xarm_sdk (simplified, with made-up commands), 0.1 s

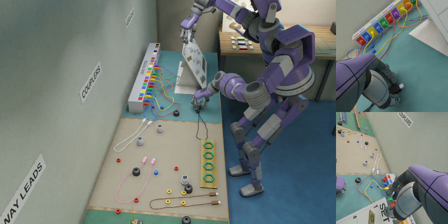R 454 -155 332, 2 0 -100, 89 46 1, 23, tips 15 27 125, 24 66 125, 6 66 125, -10 40 66. L 429 28 16, 0 -1 -100, -91 41 0, 23, tips 15 -28 124, 24 -66 125, 6 -66 125, -10 -40 66. Base. Camera 912 1251 966, -19 -77 -60, -97 24 -1
right.set_servo_cartesian([453.7, -155.3, 331.7, 179.2, 0.7, 117.4])
right.set_gripper_position(205)
right.move_thumb(14.5, 27.5, 124.6)
right.move_index(24.0, 65.6, 125.4)
right.move_middle(6.1, 65.6, 125.2)
right.move_ring(-10.0, 40.1, 66.3)
left.set_servo_cartesian([429.0, 28.3, 15.5, -180.0, -0.4, -114.3])
left.set_gripper_position(204)
left.move_thumb(15.1, -27.8, 124.3)
left.move_index(23.7, -66.0, 125.1)
left.move_middle(6.1, -65.6, 125.0)
left.move_ring(-9.7, -39.9, 65.8)
base.move(0.0, 0.0, 0.0)

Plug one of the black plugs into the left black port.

right.set_servo_cartesian([453.7, -155.3, 331.8, 179.2, 0.7, 117.5])
right.move_thumb(14.7, 27.4, 124.7)
right.move_index(23.7, 64.7, 125.4)
right.move_middle(6.0, 66.3, 125.3)
right.move_ring(-10.0, 40.0, 66.4)
left.set_servo_cartesian([428.9, 28.0, 15.7, -179.9, -0.4, -114.4])
left.move_thumb(15.1, -27.6, 124.1)
left.move_index(23.7, -65.8, 125.5)
left.move_middle(6.1, -65.6, 124.9)
left.move_ring(-9.7, -39.9, 65.9)
base.move(0.1, -0.1, 0.0)
